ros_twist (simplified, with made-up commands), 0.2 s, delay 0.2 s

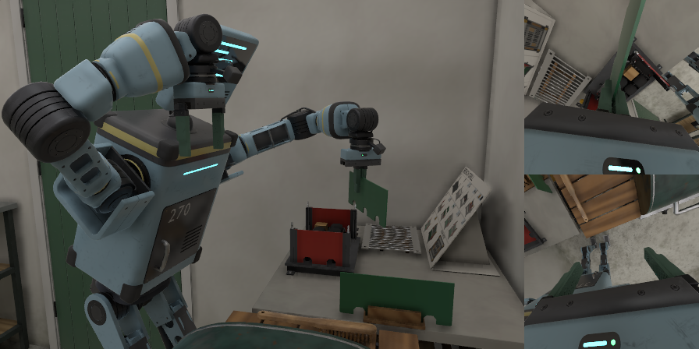R 326 -266 442, 0 0 -100, 0 -100 0, 110. L 519 297 258, -2 3 -100, -82 -57 0, 3. Base. Camera 772 -968 532, -41 90 -18, 91 41 -2

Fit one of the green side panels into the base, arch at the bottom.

right_twist: {linear: {x: 0.000, y: 0.000, z: 0.000}, angular: {x: 0.00, y: 0.00, z: 0.00}}
right_gripper: {position: 0.110}
left_twist: {linear: {x: -0.057, y: 0.164, z: -0.012}, angular: {x: 0.02, y: 0.01, z: -0.69}}
left_gripper: {position: 0.000}
cmd_vel: {linear: {x: 0.000, y: 0.000}, angular: {z: 0.00}}
